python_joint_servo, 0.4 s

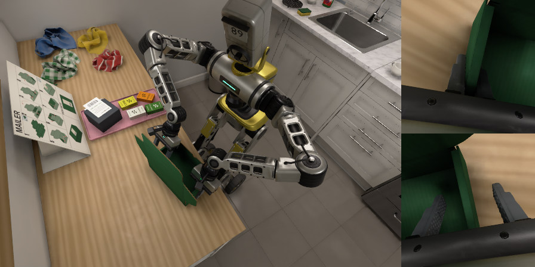R joints 119 9 -125 103 -98 55 95, 484 -12 52, 47 1 -88, 3 -100 0, 68. L joints 109 52 -121 118 -112 62 75, 474 218 25, 43 2 -90, 5 -100 0, 9. Torso joints 357. Base. Camera 700 410 864, -43 -39 -81, -75 66 7
right.servo_j([2.074, 0.158, -2.180, 1.798, -1.707, 0.964, 1.650])
right.gripper.move(0.068)
left.servo_j([1.906, 0.906, -2.108, 2.052, -1.958, 1.083, 1.314])
left.gripper.move(0.009)
torso.move(0.357)
base.move(0.000, 0.000, 0.000)

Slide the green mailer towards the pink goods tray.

right.servo_j([2.228, 0.379, -2.157, 1.917, -1.535, 1.035, 1.487])
left.servo_j([1.894, 0.855, -2.095, 2.038, -1.966, 1.088, 1.358])
left.gripper.move(0.008)
